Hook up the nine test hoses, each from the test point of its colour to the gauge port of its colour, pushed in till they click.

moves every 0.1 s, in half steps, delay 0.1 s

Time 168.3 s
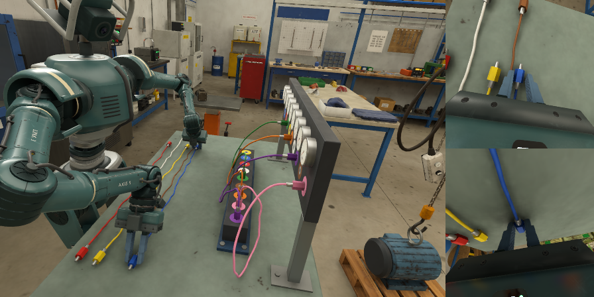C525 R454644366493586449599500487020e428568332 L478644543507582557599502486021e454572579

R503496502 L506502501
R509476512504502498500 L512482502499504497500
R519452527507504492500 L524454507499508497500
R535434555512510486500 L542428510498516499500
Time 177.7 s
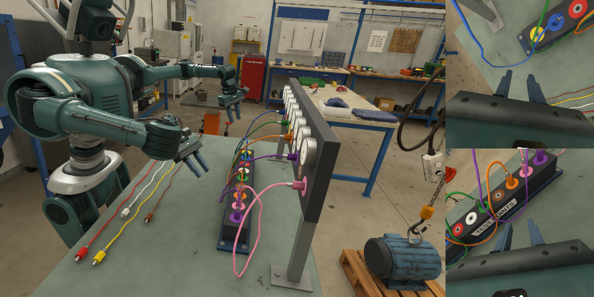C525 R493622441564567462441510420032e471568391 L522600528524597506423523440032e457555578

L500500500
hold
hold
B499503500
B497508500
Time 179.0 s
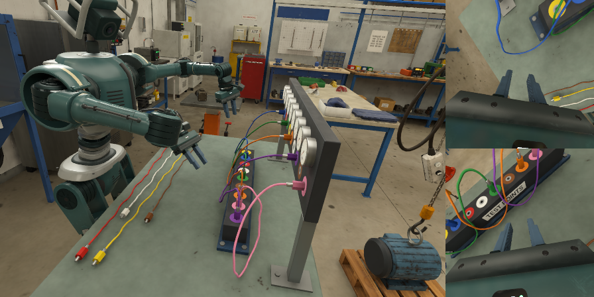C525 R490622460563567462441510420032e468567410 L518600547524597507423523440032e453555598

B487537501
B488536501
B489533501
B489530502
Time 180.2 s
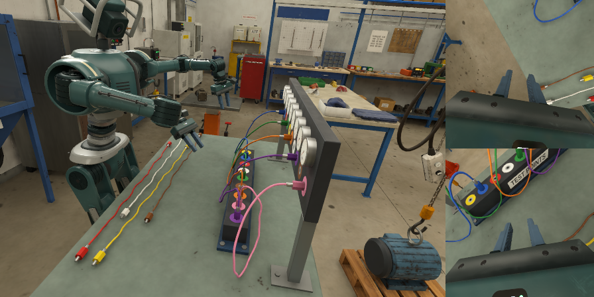C525 R485622493564567462442510419032e462567442 L511601581524597507424523440032e446555631

hold
hold
R501510475503506502500e499484481 L492508502503506502500
R499522446504512505500e496480459 L483518502507512504500
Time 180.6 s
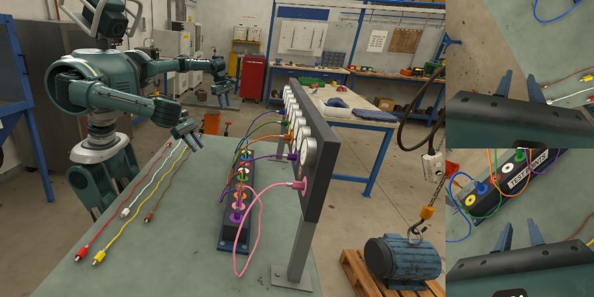C525 R485622493564567462441510420032e462566441 L511601581524597507424523440032e446555631

R499530414506518506500e486494432 L472528505511516509500
R496538394508524507500e476506410 L465536505515520511500
R491538382509528508500e464512401 L462540506516522512500
R484534383509530508500e458508404 L459540507518524513500
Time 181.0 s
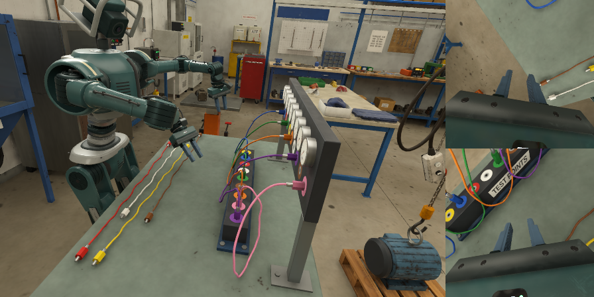C525 R484629474554572457430511430032e457566424 L505607582519597513415523453032e445557632

R477528383507532508500e453502409 L458542508518526513500
R470524384505536507500e449500416 L457544507518526513500
R459518382503540506500 L454544508520526514500
R451512384500542507500 L453544505521528516500
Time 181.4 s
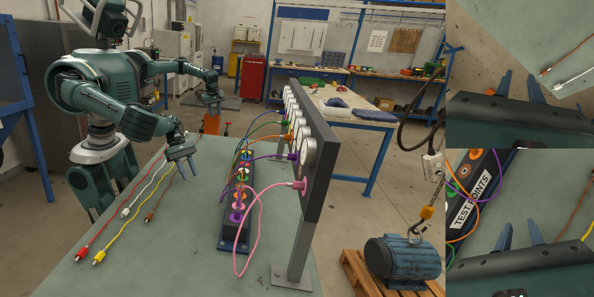C525 R479635452541577450416510447032e450567409 L497615583514597521407520470032e444558632

R443504387498546508500e437496429 L451546504521530516500
R437496393498546508500e436488438 L450546506522530515500
R434492398496548507500e435490444 L450548506520528514500
R436492403494548506500e437490453 L452548503520528514500
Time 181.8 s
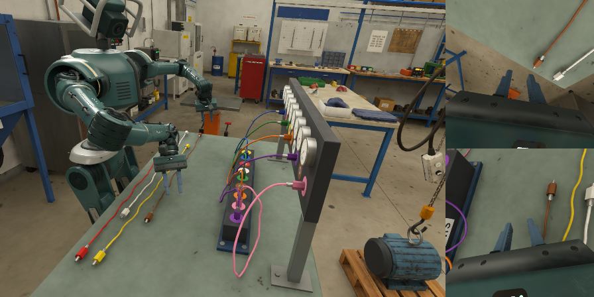C525 R467636428519578441403506477032e436566394 L487624585510594533401513493032e445561631

R446496421494542506500 L463544500518524513500
R459500439494534506500 L472538500515520511500
R474506460495526504500 L484534500511514509500
R488510477498518503500 L493528500508510507500
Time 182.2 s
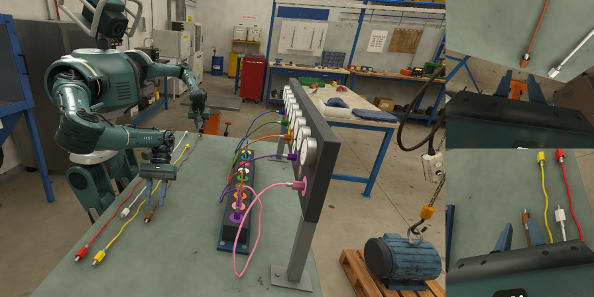C525 R455635411496576435400501507032e424565386 L479634585508590544401503512032e448564629

R499508490499508502500 L500516500
R501504498 L500506500500502500500
hold
hold
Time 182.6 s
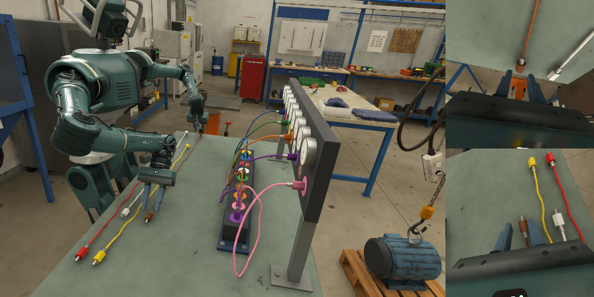C525 R454636408490575435401500515032e423565385 L478638585508588546402500517032e450566628

R496516500500498500500 L501514498500494500500
R494530499 L504530498500490500500
R495534497500498500500 L502534497
R498528499 L501528498
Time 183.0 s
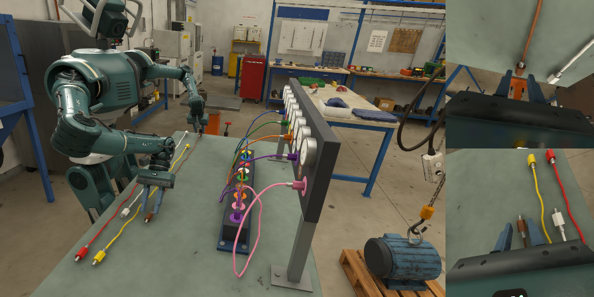C525 R453639408491575435401500514032e423567385 L478640585507588547401500514032e451568627

R500518500 L500518500500498500500
R502510501 L500510500
hold
hold
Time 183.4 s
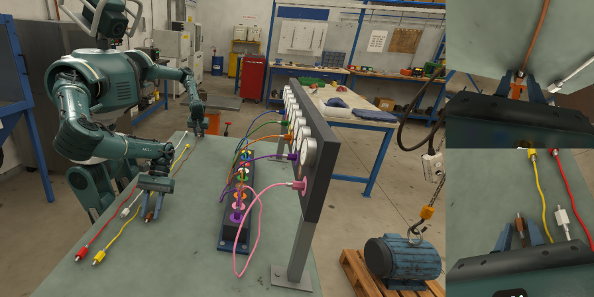C525 R453644408491575435401500514032e424569386 L478645585506588547401500512032e452569626

R500502500500500500468 L500500500500500500468
hold
hold
R501502498
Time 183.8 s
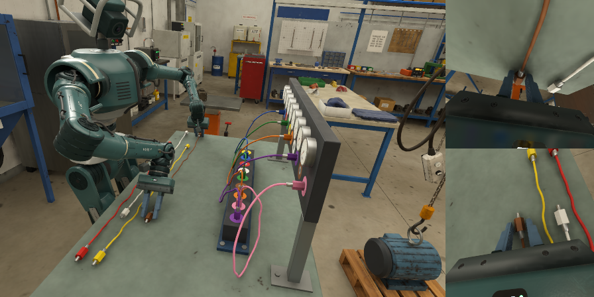C525 R453644408491575435401500514023e424569386 L478645585506588547401500512021e452569626

hold
hold
R501498498 L502498497
R510478494502496501500 L507478483497498498500
R522452490503492502500e490470490 L515456465491494495500
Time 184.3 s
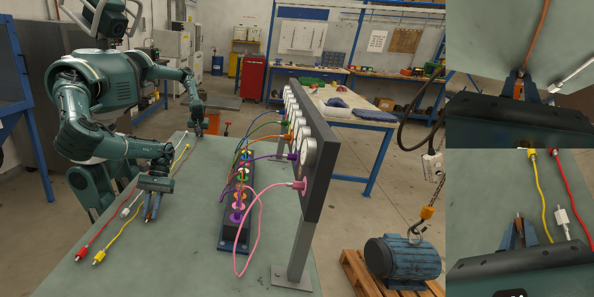C525 R453643408491575435401500513019e424569386 L478644584506588547401500512019e452570625

R540434482503488502500e490460490 L524442433484488491500
R556428474504482505500e486458488 L534440404479484488500
R564432470504478505500e489460491 L539446384475482488500
R564440472504476505500 L538452381473482487500e552488445
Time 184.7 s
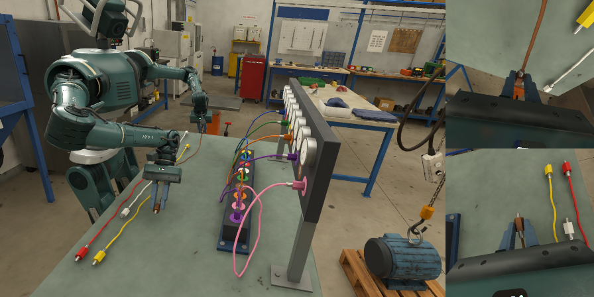C525 R463630404496577437400497502019e421562384 L484633568508593536400508502019e457567621

R561444477502476504500 L535454379474482485500
R558446483502476504500 L529456376474484485500
R556450486502476504500 L526458374473484487500
R554452490502474504500 L521460374473484487500
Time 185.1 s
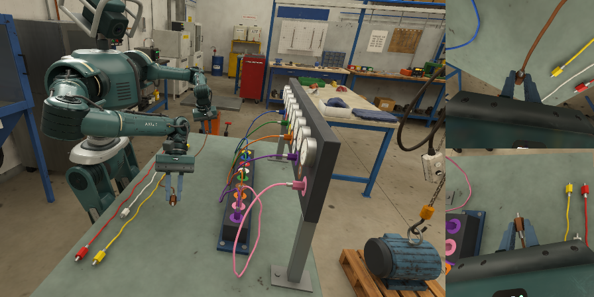C525 R477617399505579439402494483019e420555383 L492622539515597517403518485019e471566603

R551454495502472504500 L517464374476484486500
R549456496501474503500 L516468371476486486500
R549458496501474503500 L513472369474486485500
R549460496501472503500 L510476370474484485500e522496409
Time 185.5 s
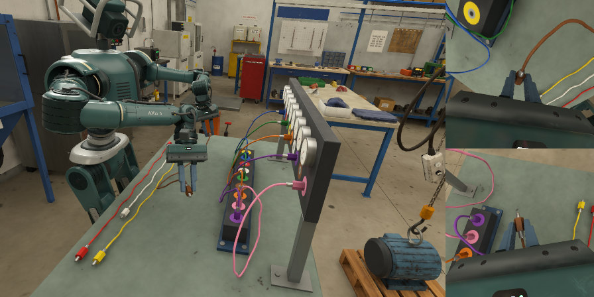C525 R488607397515580442407491464019e421551384 L495615511524597502407523470019e478567585

R549460498499472502500 L508480369476484486500
R548460497499472502500 L507482368476486486500
R549460498499472502500e508480507 L507488368474486485500
R551460499499470502500 L509490367472484484500
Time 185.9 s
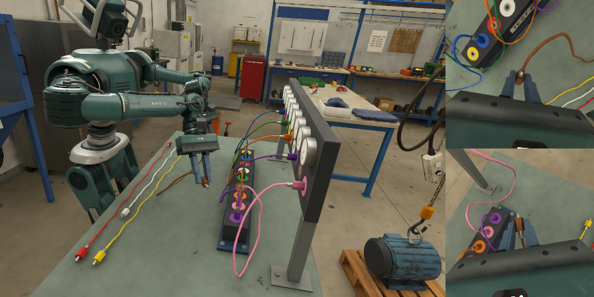C525 R498599397525581447417490445019e422548385 L496611483534593488414526456019e480567565

R554458499497468501500 L514494367470482483500
R555456497497466501500 L517496369469480482500
R561452498495462501500 L528498375468478479500e477510411
R565448498495458501500 L539498384465476477500e474510421
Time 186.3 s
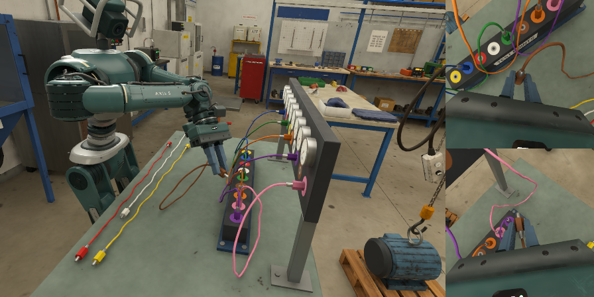C525 R508591396535580452431488429019e424545386 L499610458546586476424524440019e478569549

R569452496494456499500 L553500404461476475500e475516439
R571462497493456496500 L564504428460476477500
R574480496491456495500 L577506454460474477500
R577494494489456496500 L586508475460476477500
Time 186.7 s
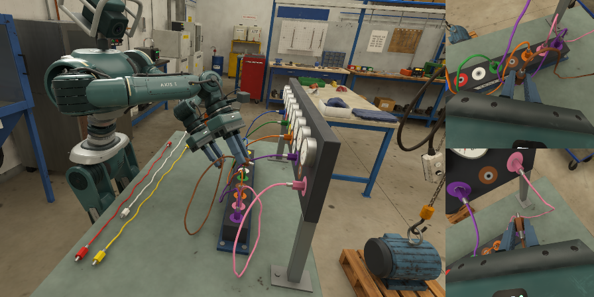C525 R523582396550578462456485411019e427543388 L510610439564569465440516422019e472572535

R576506493490460494500 L583512492465480480500
R567510495491466495500e525506517 L570516503472484484500
R551512495495476497500 L547522506479488488500
R540508495497484498500 L528524507487492490500
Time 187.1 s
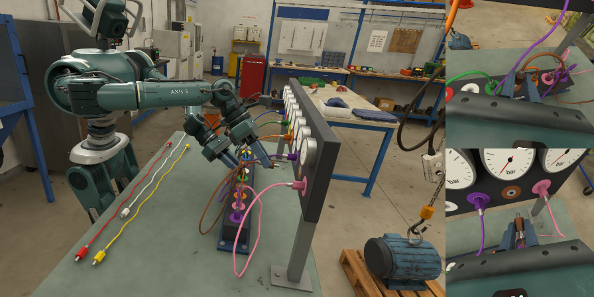C525 R539583394561574472481480404019e432545391 L525613437577551461453503412019e469578532

R521506496 L513516505494496494500
R507500500 L503506502498498499500
hold
hold
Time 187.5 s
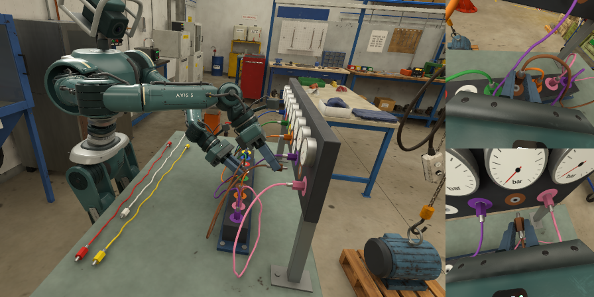C525 R543584394563574475486479403019e435546393 L528615437579547461455500411019e468581532

L502500501
hold
hold
hold
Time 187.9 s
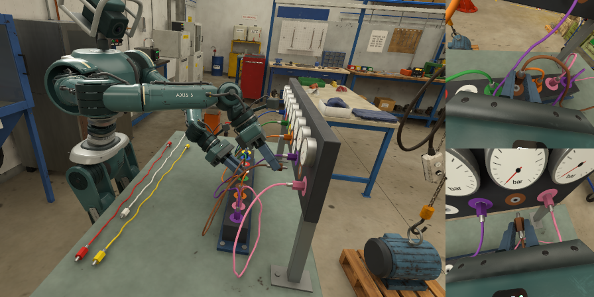C525 R543584394563574475486479403019e435546393 L528615438579547461455500411019e468581532

hold
hold
hold
R511502497500498500500 L503508499
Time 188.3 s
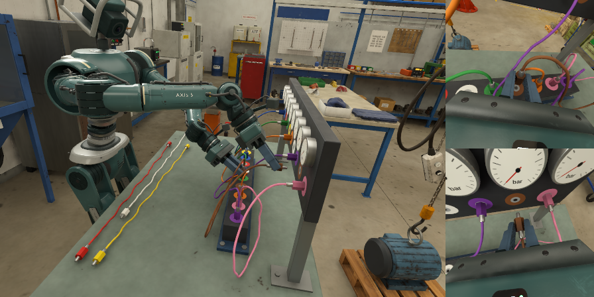C525 R543584394563574475486479403019e435546393 L528615438579547461455500411019e468581532

R519504495500496500500 L504518498499500497500
R530506496 L502526497
R533504496 L501526498e495506493
R527500497 L500522500
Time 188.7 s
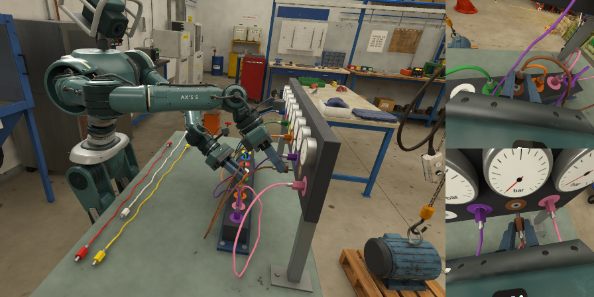C525 R547585393563574476487479403019e438546396 L528619437580546461455501411019e467583531

R517498498 L500516500
R515500497 L500518500
R518500497 L500520500
R523502497499500497500 L502530501502500504500
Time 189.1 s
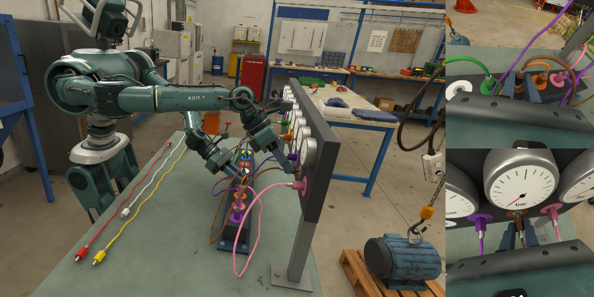C525 R551585392563574476488479403019e442547399 L528623437580546460455501411019e466584530

R531504495499500495500 L504544500504500509500
R536504493498498492500 L505552499505498512500
R539504492 L505560499506498513500
R539504492501498491500 L505560499505500515500
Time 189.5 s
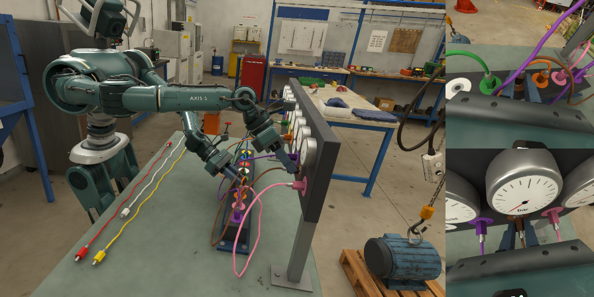C525 R553585392563573476488479403019e445548403 L528625437580547462456502410019e464585528

hold
L504552500
hold
hold
R519504495499500497500 L504532500502500508500
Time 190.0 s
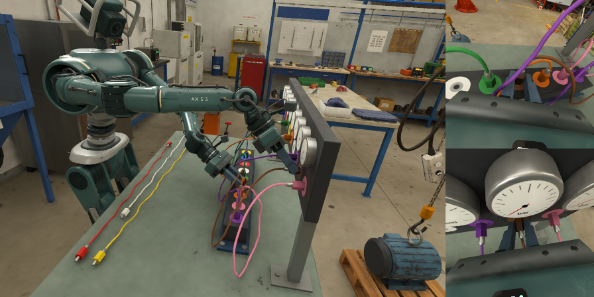C525 R554585392564573476488479403019e446549403 L528626437580547461455502411019e464585528

R508502498500500500500 L503516502500500504500
R501502498500500500500 L503506502499500502500
R496502500500500500500 L503498502e505492503
Le504490500
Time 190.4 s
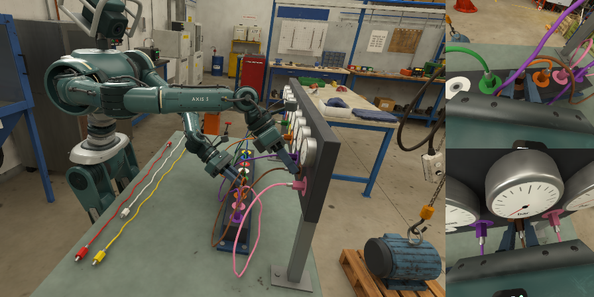C525 R554585392564573476488479403019e444548401 L528626437579546461455501411019e465585530

hold
hold
L503496502
R500500500500500500500
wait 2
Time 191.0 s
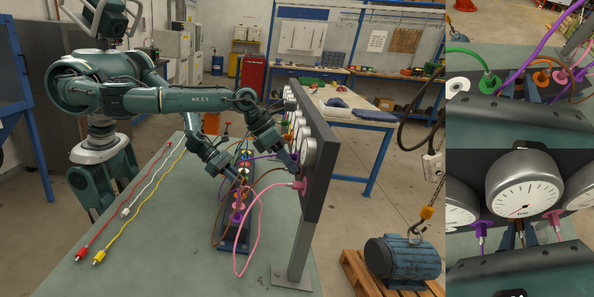C525 R554585392564573476488479403019e444548402 L528626437579547461455501411019e465585530

hold
R498500499500500500513 L502496501498500499513
hold
hold
hold
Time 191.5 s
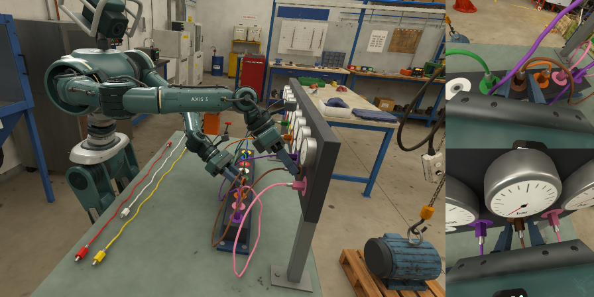C525 R554584392564573476488479403032e444548401 L528625437579546460455501411032e466585530

R499500502
R479490504501502503500 L480496507503500499500
R453480505501506503500 L452486512506500501500
R419486500502516504500 L417484512516506504500
